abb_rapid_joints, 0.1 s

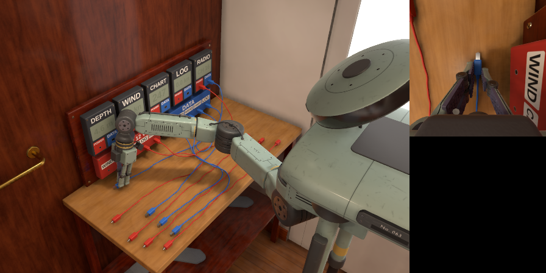R joints 28 87 -82 67 95 -87 -48, 867 113 825, 1 24 -97, 100 -6 0, 14. Torso joints 621. Base. Camera -35 736 1832, 50 -62 -61, -78 -63 0
MoveAbsJ [28.2,87.2,-81.7,66.8,94.7,-87.2,-47.9], vmax, fine, tool0;
g_MoveTo 13.9;
Set_torso [620.6];
Set_base [0.0,0.0,0.0];

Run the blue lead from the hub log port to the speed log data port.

MoveAbsJ [30.1,88.9,-80.1,68.2,95.0,-89.1,-45.9], vmax, fine, tool0;
g_MoveTo 0.0;
Set_base [0.1,-0.1,0.0];
